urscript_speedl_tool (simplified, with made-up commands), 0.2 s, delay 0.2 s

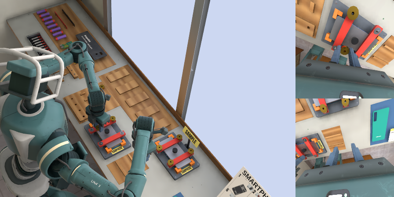R 53 1373 847, 1 100 0, 54 -1 -84, 40. L -151 1477 1053, 0 100 1, 74 1 -67, 25. Base. Camera 1545, 4 77 64, 100 -5 0

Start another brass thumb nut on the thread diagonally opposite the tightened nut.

right: speedl(in_tool([0.000, 0.000, 0.000, 0.00, 0.00, 0.00]), a=5)
right: rq_move(161)
left: speedl(in_tool([-0.071, 0.053, 0.025, 0.01, 0.01, -0.43]), a=5)
left: rq_move(203)
set_base([0.000, 0.000, 0.00])
